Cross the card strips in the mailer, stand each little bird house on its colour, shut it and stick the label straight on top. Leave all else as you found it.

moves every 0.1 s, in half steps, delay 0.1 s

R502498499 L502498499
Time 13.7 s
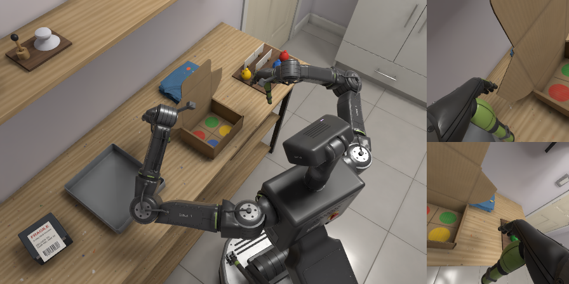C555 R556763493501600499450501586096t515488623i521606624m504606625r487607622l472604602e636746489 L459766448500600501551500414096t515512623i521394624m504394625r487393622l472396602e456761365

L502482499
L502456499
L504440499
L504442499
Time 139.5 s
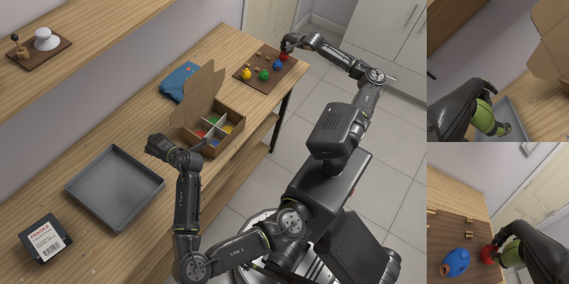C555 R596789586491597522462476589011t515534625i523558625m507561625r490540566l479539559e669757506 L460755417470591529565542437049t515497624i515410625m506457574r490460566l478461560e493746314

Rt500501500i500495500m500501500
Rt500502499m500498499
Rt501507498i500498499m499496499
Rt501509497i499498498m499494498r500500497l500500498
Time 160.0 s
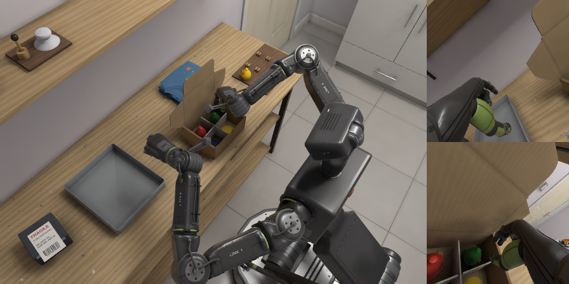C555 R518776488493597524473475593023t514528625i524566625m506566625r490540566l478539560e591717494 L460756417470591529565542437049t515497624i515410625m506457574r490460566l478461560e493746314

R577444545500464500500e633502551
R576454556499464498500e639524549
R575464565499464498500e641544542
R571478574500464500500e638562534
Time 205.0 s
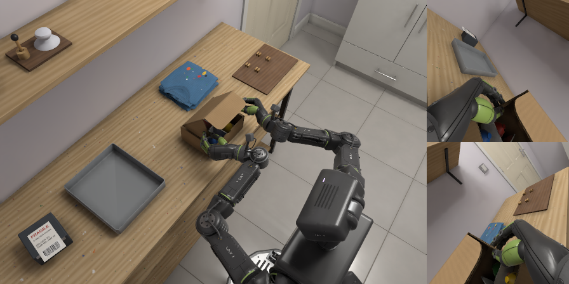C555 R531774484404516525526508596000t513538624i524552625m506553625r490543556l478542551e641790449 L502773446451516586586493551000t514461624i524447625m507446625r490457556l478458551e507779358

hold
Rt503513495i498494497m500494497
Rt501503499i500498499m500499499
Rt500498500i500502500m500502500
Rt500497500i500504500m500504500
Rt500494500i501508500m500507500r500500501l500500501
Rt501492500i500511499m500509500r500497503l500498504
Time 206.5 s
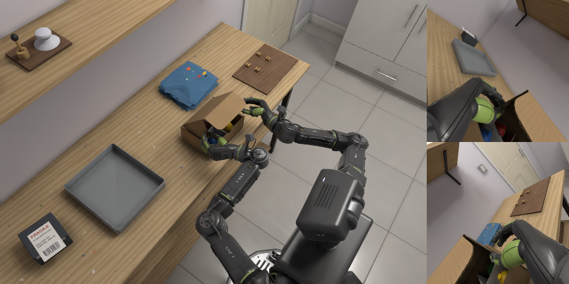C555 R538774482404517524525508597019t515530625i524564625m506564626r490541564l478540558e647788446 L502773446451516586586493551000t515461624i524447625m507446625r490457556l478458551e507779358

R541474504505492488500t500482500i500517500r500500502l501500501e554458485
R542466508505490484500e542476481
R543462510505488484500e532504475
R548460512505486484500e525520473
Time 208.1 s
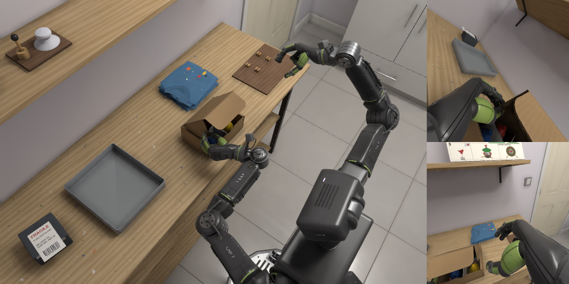C555 R566716481437577487467489594056t515511625i524582625m506583626r490541566l479539559e656741446 L502773446451516586586493551000t515461624i524447625m507446625r490457556l478458551e507780358

R406464467510480472500e423404495
R398488469508480472500
R397514473508478472500
R403534478511478474500
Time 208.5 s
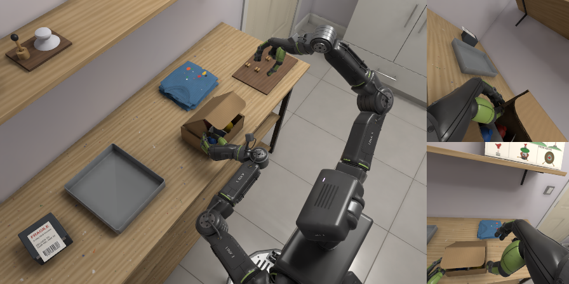C555 R546711474459590483450493586056t515511625i524582625m506583626r490541566l479539559e639717444 L502773446451516586586493551000t515461624i524447625m507446625r490457556l478458551e507779358

R411552484511478474500e422482505
R421566487508480472500e423494509
R430578490508480472500e432502509 Lt505480492i498509497
R439584492509478474500
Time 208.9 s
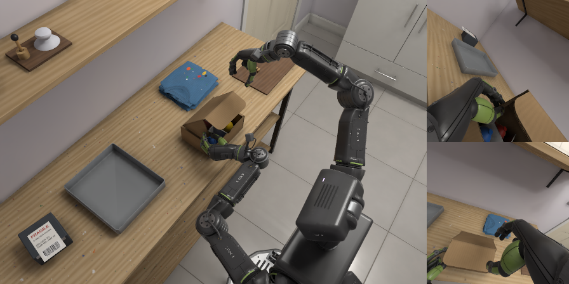C555 R527725471483597484435500576056t515511625i524582625m506583626r490541566l479539559e621711444 L502773446451517586586493551000t515461624i524447625m507446624r490457556l478458551e507779358

R450588495509478474500
R461588495509480474500
R474574496508484479500
R484556495505488484500
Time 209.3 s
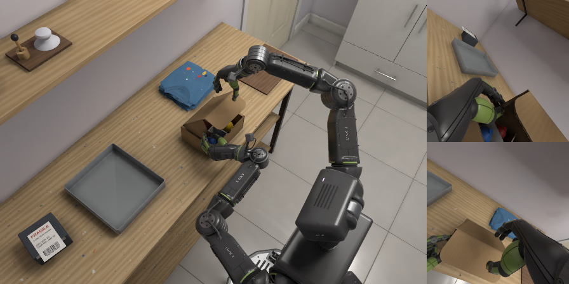C555 R518745470505599489425511565056t515511625i524582625m506583626r490541566l479539559e608713446 L502773446451517586586493551000t516461624i524447625m507446624r490457556l478458551e507779358

R492528496503494491500
R499506496501498497500
hold
R501496497
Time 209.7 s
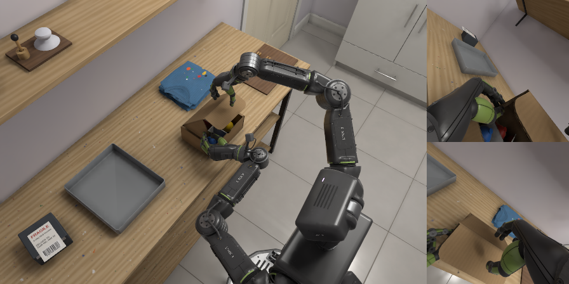C555 R517750470511599492423514562056t515511625i524582625m506583626r490541566l479539559e604714446 L502773446451517586586493551000t516461624i524447625m507446624r490457556l478458551e507779358

R501498497
R503510497503500501500
R505522494503500503500
R505528494504500505500
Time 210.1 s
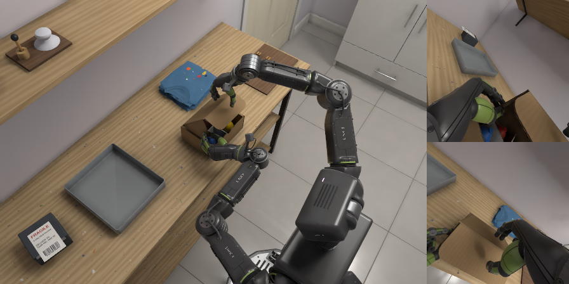C555 R517752470510599493422513562056t515511625i524582625m506583626r490541566l479539559e605715446 L502773446451517586586493550000t516461624i524447625m507446624r490457556l478458551e507779358

R505524494 Lt504483494i498507497m499508496
R503514495501500502500 Lt501494498i499503499m499503499
Lt500501500i500499500m500499500
Rt500501500 Lt500503500i500497500m500497500
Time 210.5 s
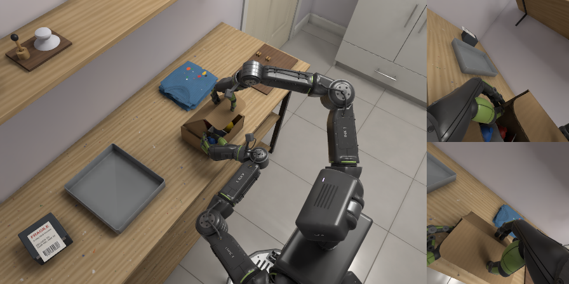C555 R518757469508600494422510562057t515511624i524582625m506583625r490541566l479539559e609716448 L502773446451517586586493550000t516462624i524447625m507446625r490457556l478458551e507779358

Rm501499500 Lt500505500i500495500m501495500
Lt500508500i500489500m500491500r500502504l500501501
Lt500506500r500501504l501502505
Ri499500501 Li500494500m499496501r500503504l500502504
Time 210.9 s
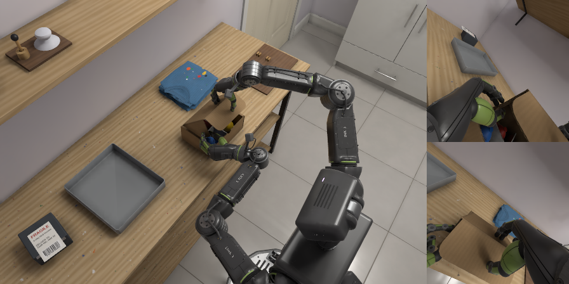C555 R518757469508599494422510562057t515511624i524582625m507583625r490541566l479539559e609717448 L502773447452517586586493550014t515468624i524439625m507439625r490458558l478458551e507780358

L501498496i500499500r500501505l501502506
L506498486r500501505
L514498472l501501504
Rt500502500 L518496463t499500500l500500502
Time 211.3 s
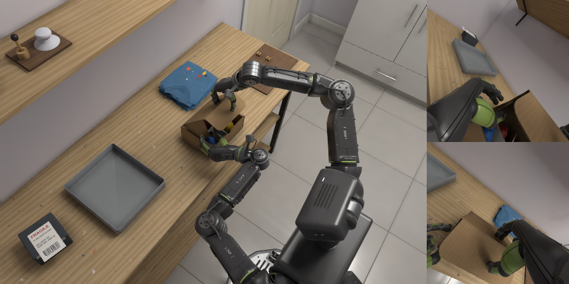C555 R518757469508599494422510562057t515511624i523583626m507583625r490541566l479539559e609717448 L503773445452517586586493550019t516470624i524436625m506437626r490460564l479461558e507780357

Ri500499499m500499499 L517496461498500501500t499505500i500496500m500495500r500500502
Rm499499499 L506494467489504505500t500506500i500495500m500494500r500500501
R501500497501500502500t500504500i500502500 L492490475480508510500t500505500e470482484
R505504494509500510500t501508500i500497500m500496500r500500499 L483486478474512512500e462472480
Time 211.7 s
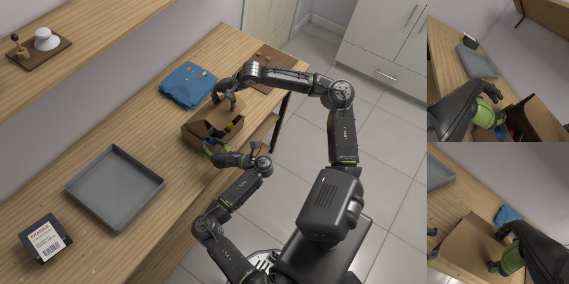C555 R518757469508600494422510562056t515511624i523583625m506583625r490541566l479539559e609717448 L506773438453521586588498548027t515474624i524432625m506432626r490460566l479461559e504781355

R508510493517500520500m500496500r500500498l500500498 L483486478471514513500
R512514490520500525500r500500497e556522512 L482486476471514515500
R512514490521502527500t500506499i500496500m500495500r500500497l500500497e556526512 L482486476471512515500
R510514491522502529500t500506499i500495500m500495500 L483486478471512513500e465460475
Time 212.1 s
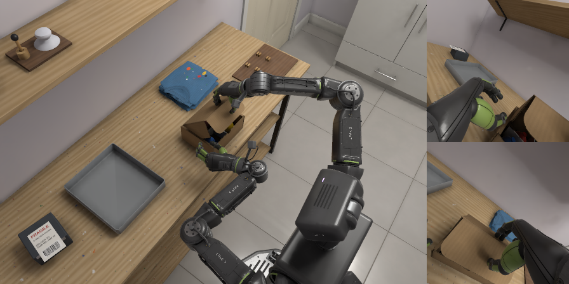C555 R519760468493600506422490562049t515517625i523581625m506581625r490541564l479540558e617719450 L502771433459534584591517538030t515475624i524431626m506431626r490460566l479461559e495776349

R510516491523500528500m500495500 L483484478471514513500e464456471
R510516491523500528500t500505499i500495499m500495499 L481486479469514514500e468460472
R508516493523500528500t500505499m500495499 L483486478469514514500e470454472
R506516494522500529500e518526505 L483486478471514515500e474456470
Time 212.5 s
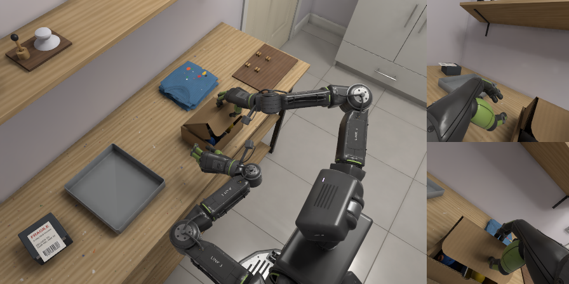C555 R520763468471593523427463558043t515520624i523577625m506578625r490540562l479540556e628725452 L498769428462549578591535522030t515476624i524431626m506431626r490460566l479461559e487767343

R506516494522500529500t500505500i500497500e524544511 L483486478471512515500e476462470
R506516494523500528500m500496500r500501499 L483486478471512513500e479466473
R507520496523500526500i500497500 L483486478471514513500e480466469
R505516496520502525500t500504500i500497500m500496500 L481486479471514513500
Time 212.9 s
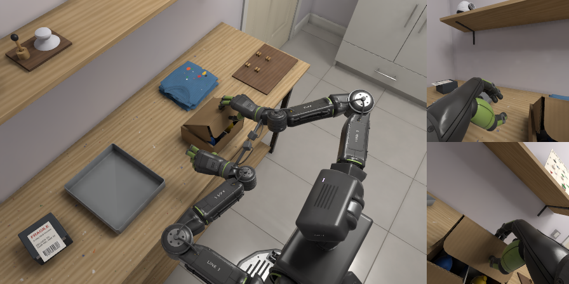C555 R521766467452579538438439549038t515522624i524576625m507576625r490541562l479540556e634735454 L494767424464562570588548503030t515476624i524431626m506431626r490460566l479461559e482758337

R503514497517502522500t500504499i500496500m500495499e504522505 L483488478469514514500
R502508499510500513500t501504499e503508501 L483486478471512513500
R500502500506500505500t501505499i500496500m500495499r499500499l500501499 L483486478471512513500
Rr499500498l500501498 L483488480471514515500
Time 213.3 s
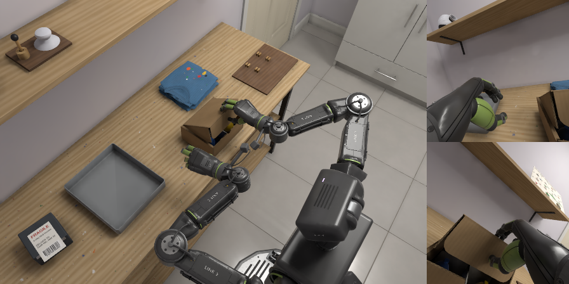C555 R521768466442568545447427542036t515523624i524574625m507574625r490541562l479540556e635740455 L490765419463573557581555483030t515476624i524431626m506431626r490460566l479461559e478751330

Rt500503500i499497500r500500497 L483488478471514515500
Rt500502500i499498500m499497500 L483488478471514513500
Rt500501500i500499500m499498500r500501500 L485488479471514513500
Rt501500500r500500501l500500501 L486490481473512513500e497470476
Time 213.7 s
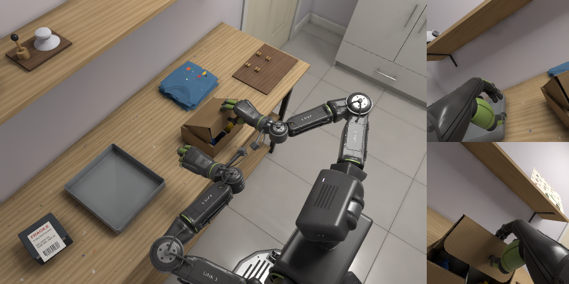C555 R521768466442568546447426542035t515523624i523573626m506573625r490541559l478540554e635740455 L486763414459580544572558461030t515476624i524431626m506431626r490460566l479461559e476745323

Ri500500499r500500502 L488492483476510512500e497472478
Rt501500500m500499499r500499503l501499502 L492494488485506507500
Rl501499502
hold
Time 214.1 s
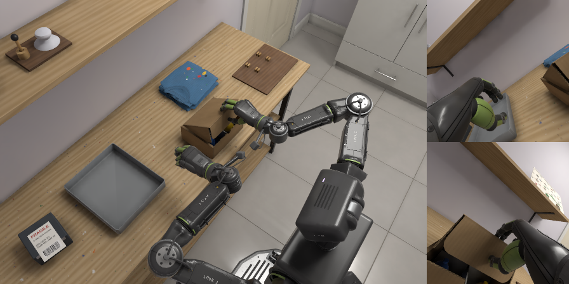C555 R521768466442568546447426542037t516522624i524574625m506574625r490541562l479540556e635740455 L484762411456583535565556448030t515476624i524431626m506431626r490460566l479461559e475740319

Rt500499500r500500502l500500501
R500500500501500502500t500500501l500500501
R505514496507500508500t500501500m500498500r500500501
R510530493514502517500r500500499e495516506
R510532491514502519500m500499500r500500499e492514507
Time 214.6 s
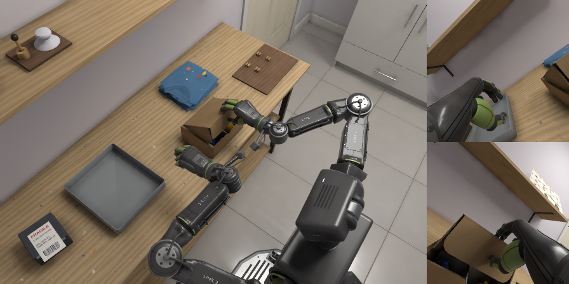C555 R521769466441565547448424540036t516522624i523574625m506574625r490541564l479539557e635741455 L484762411456583535565556449030t515476624i524431626m506431626r490460566l479461559e475740319

R508526491510500513500t500498500i500501500m500501500e491510505
R506516494499500498500t500497500i500502500m500502500e497490499
R503502495486500481500e506472492
R499494496479500473500
